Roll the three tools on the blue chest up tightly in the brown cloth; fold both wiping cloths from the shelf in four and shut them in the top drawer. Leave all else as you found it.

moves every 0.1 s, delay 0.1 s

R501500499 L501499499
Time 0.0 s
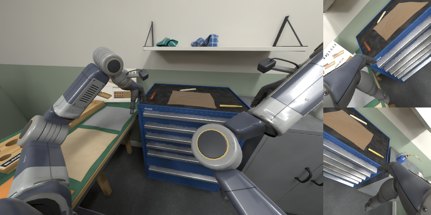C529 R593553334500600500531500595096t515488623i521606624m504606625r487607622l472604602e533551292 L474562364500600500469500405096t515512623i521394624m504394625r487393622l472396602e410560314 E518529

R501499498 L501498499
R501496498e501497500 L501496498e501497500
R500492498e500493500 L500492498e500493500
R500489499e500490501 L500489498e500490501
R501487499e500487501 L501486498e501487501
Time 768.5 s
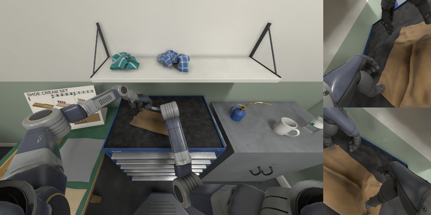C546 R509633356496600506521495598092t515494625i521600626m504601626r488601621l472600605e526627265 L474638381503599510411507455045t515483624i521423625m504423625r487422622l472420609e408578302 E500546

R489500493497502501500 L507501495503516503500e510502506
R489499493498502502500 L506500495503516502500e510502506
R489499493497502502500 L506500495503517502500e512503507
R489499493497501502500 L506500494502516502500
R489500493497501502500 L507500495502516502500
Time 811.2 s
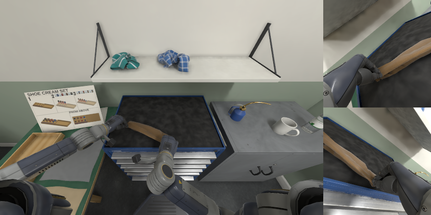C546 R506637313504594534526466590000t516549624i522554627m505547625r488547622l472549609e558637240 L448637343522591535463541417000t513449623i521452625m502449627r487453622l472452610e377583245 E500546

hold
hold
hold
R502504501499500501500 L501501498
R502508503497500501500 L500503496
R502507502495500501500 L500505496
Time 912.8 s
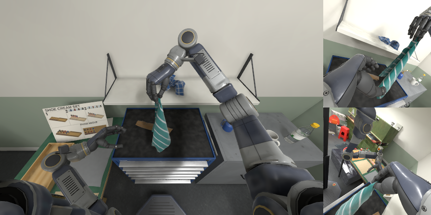C546 R497574332490597477417479449000t514544624i523551626m504550626r488547622l472549609e568570315 L454618314594534506500517401060t515491624i521416625m504415625r488415622l472413609e458636238 E500546

R500499498500495500500e497492501
Re500492501
R500499499
hold
hold
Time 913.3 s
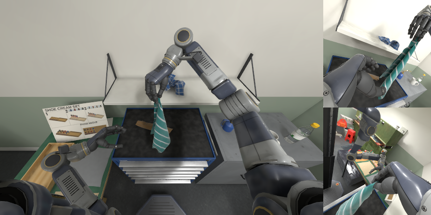C546 R496574332491597477420479444000t514544624i523551626m504550626r488547622l472549609e567567315 L454618314594534506500517401060t515491624i521416625m504415625r488415622l472413609e458636238 E500546

hold
hold
hold
hold
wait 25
L501503502500500499500t500492500i500508500m500508500r500508500l500508500
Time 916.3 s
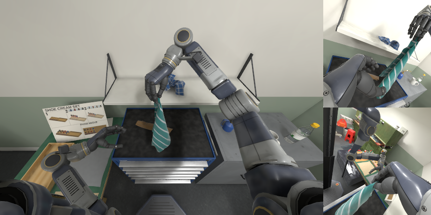C546 R496574332491597477420479444000t514544624i523551626m504550626r488547622l472549609e567567315 L454618314594534506500517401060t515491624i521416625m504415625r488415622l472413609e458636238 E500546

L501507507500500498500t500488500i500512500m500512500r500512500l500512500
L502513514499500497500t500488500i500512500m500512500r500512500l500511500
L503520521498501495500t500490500i500505500m500510500l500504500
L506525526498501493500t500498500i500505500m500504500r500505500l500505500
L509528529498501491500t500497500m500503500r500504500
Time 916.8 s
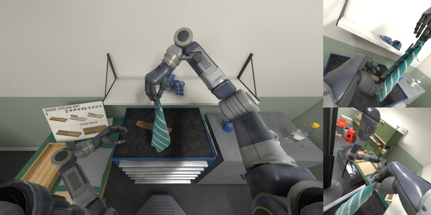C546 R496574332491597477420479444000t514544624i523551626m504550626r488547622l472549609e567567315 L455625322596527504500515401033t515477624i521428625m504430625r488428622l472425609e453637238 E500546

L514529529497501490500t500498499
L519528526497500490500t501487497i500506498m501504499
L525526522497500490500t500497500i500502500m501500500
L531523518497500490500t501491498i500506499m500502499
L533517512498500492500t499506502i500497501m500499501
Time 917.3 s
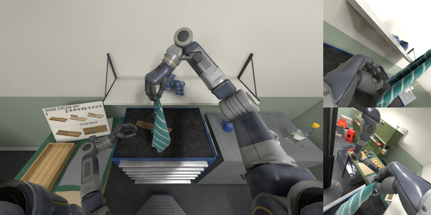C546 R496574332491597477420479444000t514544624i523551626m504550626r488547622l472549609e567567315 L465640336600508500499509400022t516470623i521434625m504432625r488431622l472429609e444637239 E500546

L531511506499500495500
L523506502499500497500
L514502499499499498500
L507500499
L502499499
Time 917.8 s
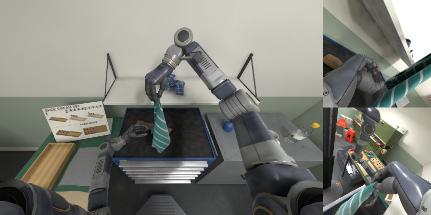C546 R496574332491597477420479444000t514544624i523551626m504550626r488547622l472549609e567567315 L478644339600500500500507400028t515475625i521432625m504432625r488431622l472429609e445637239 E500546

hold
hold
hold
hold
hold
L501499498
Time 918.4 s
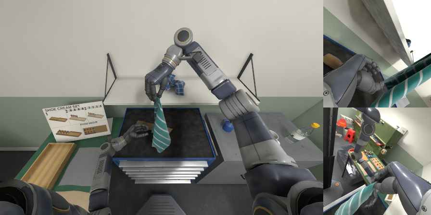C546 R496574332491597477420479444000t514544624i523551626m504550626r488547622l472549609e567567315 L478644340600500500500507400028t515475625i521432625m504432625r488431622l472429609e446637239 E500546

hold
hold
L500499499
hold
hold
L506499498
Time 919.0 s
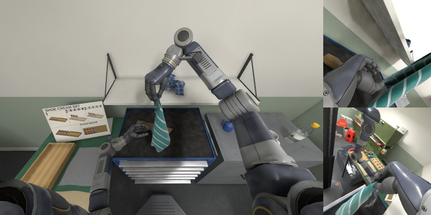C546 R496574332491597477420479444000t514544624i523551626m504550626r488547622l472549609e567567315 L478644340600500500500507400028t515475625i521432625m504432625r488431622l472429609e446637239 E500546

L510499498
L512499498
L512499498
L512499497
L512499498
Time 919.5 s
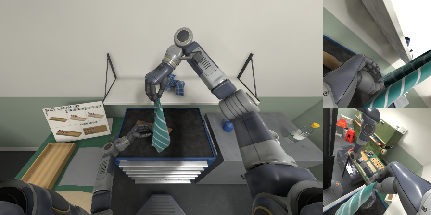C546 R496574332491597477420479444000t514544624i523551626m504550626r488547622l472549609e567567315 L484644339600500500500507400028t515475625i521432625m504432625r488431622l472429609e448637238 E500546

L512499498
L510499497
L506500498
hold
L500499499
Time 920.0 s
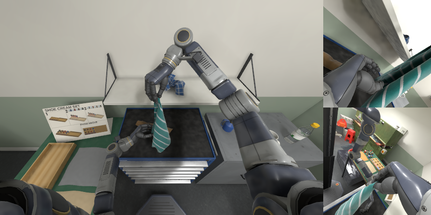C546 R496574332491597477420479444000t514544624i523551626m504550626r488547622l472549609e567567315 L488644339600500500500507400028t515475625i521432625m504432625r488431622l472429609e449637237 E500546

hold
Lt500494500i500504500m500505500r500504500l500504500
Lt500493500i500505500r500505500l500505500
Lt500493500i500505500m500505500r500505500l500505500
Lt500494500i500505500m500506500r500505500l500505500
Lt500494500i500505500m500505500r500505500l500505500
Lt500494500i500505500m500506500r500505500l500505500
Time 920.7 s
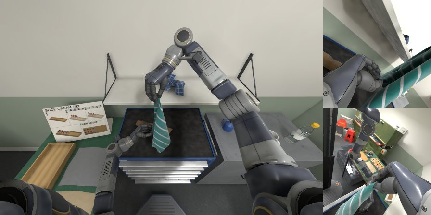C546 R496574332491597477420479444000t514544624i523551626m504550626r488547622l472549609e567567315 L488644339600500500500507400013t515466625i521438625m504439626r488438622l472436609e449637237 E500546

Lt500494500i500505500m500506500r500505500l500506500
Lt500494500i500505500m500506500r500505500l500506500
Lt500495500i500506500m500506500r500505500l501506500
Lt500493500i500506500m500506500r500505500l501506500
Li500506499m500506499r500505500l500506500
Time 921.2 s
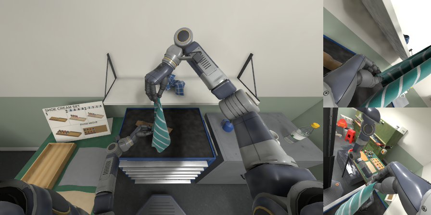C546 R496574332491597477420479444000t514544624i523551626m504550626r488547622l472549609e567567315 L488644339600500500500507400000t515460625i521445626m504447626r488446622l472445609e449637237 E500546

Li500508498m500506499r500505500l500506500
Lt500488497i500506498m500503498r500505500
Lt501479493i499510496m500505497
Lt502471489i498514494m501507495
Lt502471489i498515494
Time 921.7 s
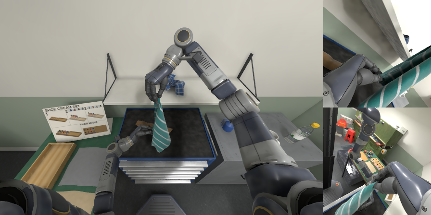C546 R496574332491597477420479444000t514544624i523551626m504550626r488547622l472549609e567567315 L488644339600500500500507400000t516458626i521446626m504449626r488453622l472451609e449637237 E500546

Lt502473489
hold
hold
hold
hold
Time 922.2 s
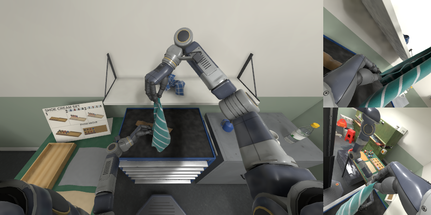C546 R496574332491597477420479444000t514544624i523551626m504550626r488547622l472549609e567567315 L488644339600500500500507400000t515456625i520444627m505449626r488453622l472452609e449637237 E500546

hold
hold
hold
hold
hold
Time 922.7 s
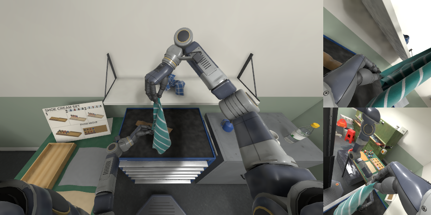C546 R496574332491597477420479444000t514544624i523551626m504550626r488547622l472549609e567567315 L488644339600500500500507400000t515454625i520444627m505449626r488453622l472452609e449637237 E500546

hold
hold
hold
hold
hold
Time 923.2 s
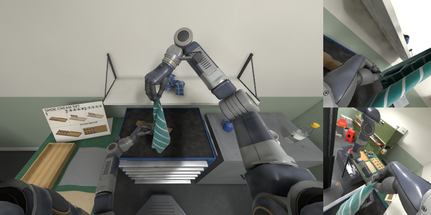C546 R496574332491597477420479444000t514544624i523551626m504550626r488547622l472549609e567567315 L488644339600500500500507400000t515454625i520444627m505449626r488453622l472452609e449637237 E500546

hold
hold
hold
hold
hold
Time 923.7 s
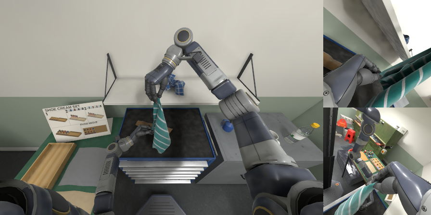C546 R496574332491597477420479444000t514544624i523551626m504550626r488547622l472549609e567567315 L488644339600500500500507400000t515454625i520444627m505449626r488453622l472452609e449637237 E500546

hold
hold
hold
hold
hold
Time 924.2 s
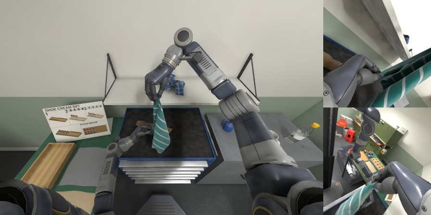C546 R496574332491597477420479444000t514544624i523551626m504550626r488547622l472549609e567567315 L488644339600500500500507400000t515454625i520444627m505449626r488453622l472452609e449637237 E500546

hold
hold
R501499498 L498499498
R502500498 L496497498501500502500
R504500498 L493495498501500504500
R505499499 L489494498501499505500
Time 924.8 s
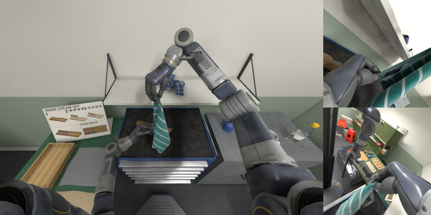C546 R497574332491597477420479444000t514544624i523551626m504550626r488547622l472549609e568567315 L486643339600503500500508400000t515454625i520444627m505449626r488453622l472452609e449637237 E500546

R506499499500501500500e507498498 L485492498501498507500
R508500498500502501500e510497499 L482490498502498509500
R510500498e512499497 L480488497502498510500
R510501498500501500500e510497498 L479486497502498511500
R509500499500502500500e510499497 L479484497502498512500
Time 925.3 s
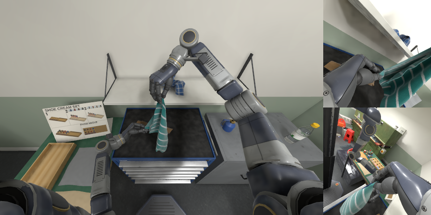C546 R501574332490597477418479446000t514544624i523551626m504550626r488547622l472549609e573567314 L476638338598521505503511401000t515454625i520444627m505449626r488453622l472452609e451637237 E500546

R509500499500502500500e509501497 L480482497502498512500
R510501498500502500500 L481481497502498511500
R510501498 L482480497503498511500
R510501499500501501500 L484478496503498511500
R510501498500502501500 L485478496502498511500
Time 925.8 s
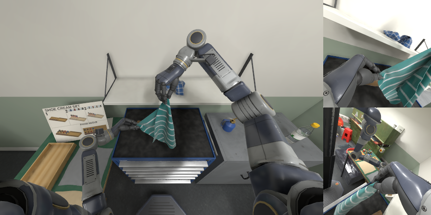C546 R506575332488597477417478449000t514544624i523551626m504550626r488547622l472549609e579568312 L465628337590541510504516401000t515454625i520444627m505449626r488453622l472452609e448637238 E500546

R510501498499502500500 L486477496502498512500e480498505
R510501499499502500500 L488475496503498512500
R509501499 L488475496502498511500
R509501498500501500500 L491474495502498511500
R510502498500502500500 L492473495503498511500
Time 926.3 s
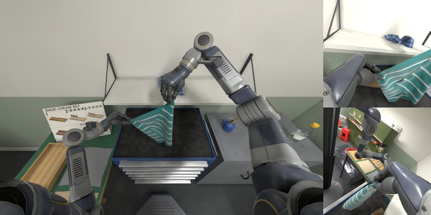C546 R512576332487596477415477452000t514544624i523551626m504550626r488547622l472549609e583570310 L458616336578560516504521402000t515454625i520444627m505449626r488453622l472452609e437636242 E500546

R510502499 L493472496502498511500
R510501499500501500500e509497496 L495471496502498511500
R510501498500502500500e512495495 L496471496503498511500
R510502498500502501500e511498495 L498470495502498512500
R510502498500502501500e510499495 L499469495502498512500
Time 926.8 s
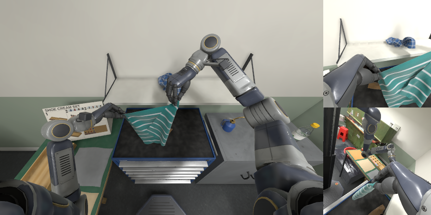C546 R517577332485596477414476455000t514544624i523551626m504550626r488547622l472549609e589570307 L454600334562575522503525403000t515454625i520444627m505449625r488453622l472452609e419630250 E500546

R510502499e509498495 L501469495503498511500
R510502499500501500500e506502496 L503470495502498511500
R510501499500502500500e506503496 L504471496502498510500
R509501498 L504473496502498509500
R507501498500501500500 L504478496502499508500
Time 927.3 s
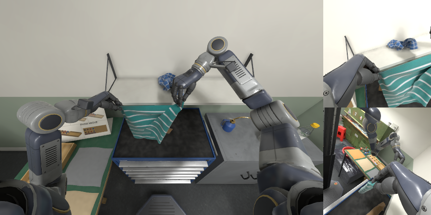C546 R522579332484596478413476458000t514544624i523551626m504550626r488547622l472549609e593571305 L455584333544585527501530405000t515454625i520444627m505449625r488453622l472452609e402615265 E500546

R506501498 L504483497501499506500e485475518
R505501498500501500500 L502488497501499504500
L501493497
L500497498500500501500
R501500499 L499499499
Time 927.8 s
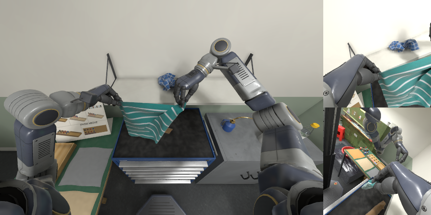C546 R523579332484596478412476459000t514544624i523551626m504550626r488547622l472549609e595572304 L456579332538588529500531405000t515454625i520444627m505449625r488453622l472452609e397607272 E500546

hold
hold
hold
hold
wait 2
R502502499500501500500 L500500499
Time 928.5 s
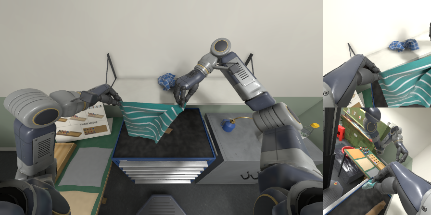C546 R524579332484596478412476459000t514544624i523551626m504550626r488547622l472549609e595572304 L456579332537588529500531405000t515454625i520444627m505449625r488453622l472452609e397606272 E500546

R503504498500502501500 L501500499
R505509498500503502500 L503499498500500502500
R507514498500505503500 L506499498500499503500
R509519498501507504500 L509499498499499503500
R510523497501509505500 L511500498499499504500
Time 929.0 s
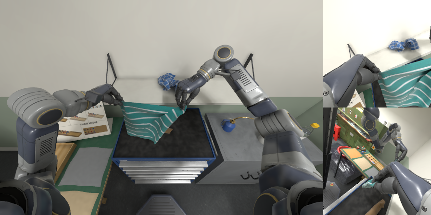C546 R526586332477595480411471466000t514544624i523551626m504550626r488547622l472549609e599579299 L459579332534590529500531405000t515454625i520444627m505449625r488453622l472452609e397603276 E500546

R509527497501510506500e515527477 L513500498499499504500
R508529497502510506500e514528475 L513499498499499504500
R507529497502511506500e510530474 L513499498499499505500
R505529497501511506500e507531472 L513499498499498505500
R504528497502511506500t503521491 L513499498499498505500e503479518
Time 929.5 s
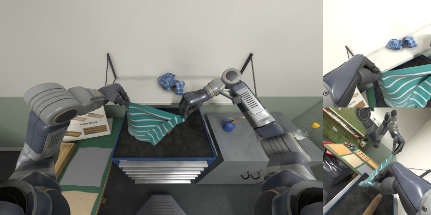C546 R529601331463592488409461483000t514544624i523552626m504550626r488547622l472549609e605595285 L466578331525593528500529404000t515454625i520444627m505449625r488453622l472452609e398594286 E500546

R503528497502511506500 L513500497499499505500i499517493e501476516
R501528497502511507500 L513499497499499505500e502475516
R500527496501511507500 L513499498499499505500e506476517
R499526497501511506500 L513499498499498505500e506476517
R497526497502511506500 L513499498499498504500e508475515
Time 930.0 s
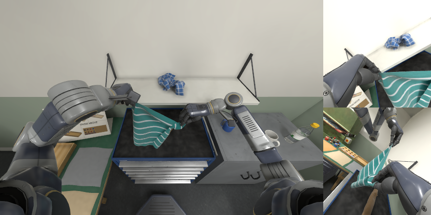C546 R528615331450586500414450500000t514545624i523552626m504550626r488547622l472549609e604612268 L473578331515595528499528404000t515454625i520444627m505449625r488453622l472452609e400580296 E500546

R496525497502511506500 L513499498499499505500e508475514
R495524496502511506500 L513499498499499505500e511476514
R493523496502511506500 L513499498499499505500e514478514
R492523497501511506500 L513499497499499505500e515478513
R492522497501511506500 L513499497498498505500e513477512
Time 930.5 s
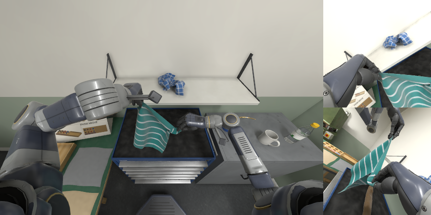C546 R525627330440579514422439516000t514545624i523552626m504550626r488547622l472549609e592626251 L481578330505596527499527404000t515455625i520444627m505449625r488453622l472452609e407566304 E500546

R491520497501511505500 L513498498498498504500e514477510
R490518497501510505500 L512498498499499504500e514479508
R491517497501509505500 L510499498499499504500e513481506
R492514497501508504500 L508498499499499503500e511484504
R493510498501506502500 L506498499500499502500e508486502
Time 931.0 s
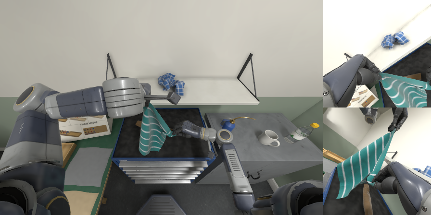C546 R520636330436571527434430528000t515545624i523553626m504550626r488547622l472549609e571635237 L487578330497597525500525403000t515455625i520444627m505449625r488453622l472452609e415555309 E500546

R495507498501504501500 L504498498500500502500e504486500
R497505498500502500500 L502499499e501489498
L501499499
hold
hold
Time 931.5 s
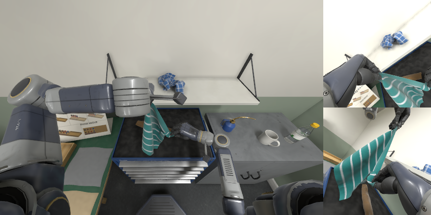C546 R518637330435570530436429529000t515545624i523553626m504550626r488547622l472549609e564636235 L489578330495597525499525403000t515455625i520444627m505449625r488453622l472452609e417550309 E500546

hold
hold
hold
hold
hold
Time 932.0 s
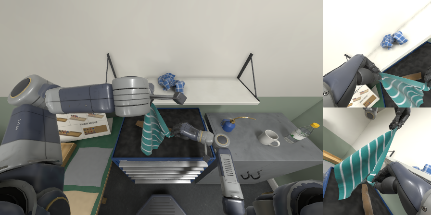C546 R518637330436570530436429529000t515545624i523553626m504550626r488547622l472549609e564636235 L489578330495597524499524403000t515455625i520444627m505449625r488453622l472452609e417550308 E500546

hold
hold
hold
hold
hold
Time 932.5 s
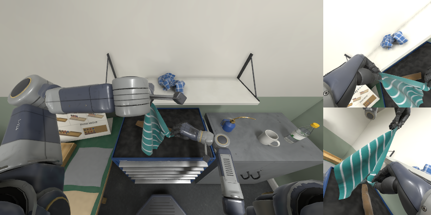C546 R518637330436570530436429529000t515545624i523553626m504550626r488547622l472549609e564636235 L489578330495597524499524403000t515455625i520444627m505449625r488453622l472452609e417550308 E500546

hold
hold
hold
hold
Rt502517493i497488496m500495497r500502500l500502500
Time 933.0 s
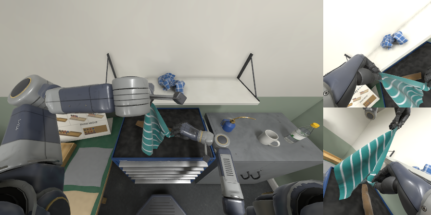C546 R518637330436570530436429529000t515545624i523553626m504550626r488547622l472549609e564636235 L489578330495597524499524403000t515455625i520444627m505449625r488453622l472452609e417550308 E500546

Rt501502498i498499499m500505499r499510501l499509501
Rt501485500i499512500m500516499r500515500l499522501
R501502498500500500500t501480501i499515500m500514500r500517500l501517500
Rt501480500i499516499m500516500l501513499
Rt500489500i499510498m500509500r500509500l501506499
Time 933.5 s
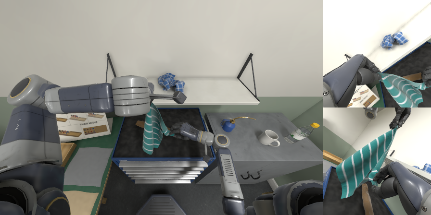C546 R518638330436570530436429530024t515527625i521567627m504565625r487565622l472568610e564636235 L489577330495597525499525403000t515455625i520444627m505449625r488453622l472452609e416550308 E500546

Rt500497500i500503499m500504500
Ri500499499
Rt500501500
Ri500499500
hold
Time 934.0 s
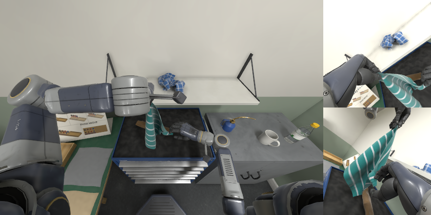C546 R518638330436570530436429530030t515524624i521569625m504569625r487570622l472572609e564636235 L489577330495597524499524403000t515455625i520444627m505449625r488453622l472452609e416550308 E500546

hold
R500500498499500500500
R502500497498500501500
R505500497495500502500
R509500496491499502500
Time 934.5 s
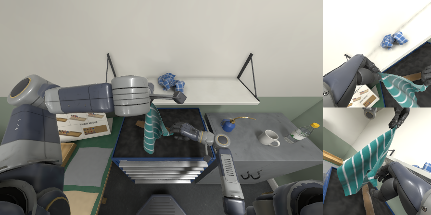C546 R520638329435571527437429533030t515524624i521569625m504569625r487570622l472572609e565636235 L489577330495597524499524403000t515455625i520444627m505449625r488453622l472452609e417550308 E500546

R512501495489498503500
R514501495487499504500
R514501496485499504500
R513501496485498504500
R511501496485498504500
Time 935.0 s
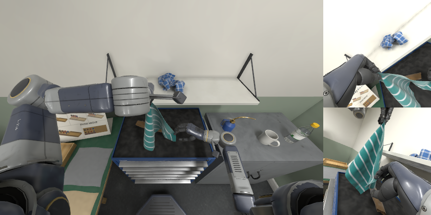C546 R526639327429570506440436548030t515524624i521569625m504569625r487570622l472572609e577633238 L489577330495597524499524403000t515455625i520444627m505449625r488453622l472452609e416550308 E500546

R509501498485499504500
R508502499486500505500
R506502499488502507500
R505502499489505508500
R505503499489506509500
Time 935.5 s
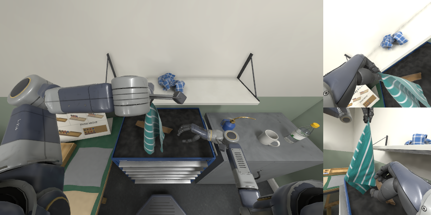C546 R531640326421561491449444565030t515524624i521569625m504569625r487570622l472572609e579632240 L489578330495597524499524403000t515455625i520444627m505449625r488453622l472452609e416550308 E500546

R505503499489505509500e495501496
R504503499489505509500e495501496
R504503499488506509500e491503495
R504503498489506509500e489503495
R504503498489505509500e489503495
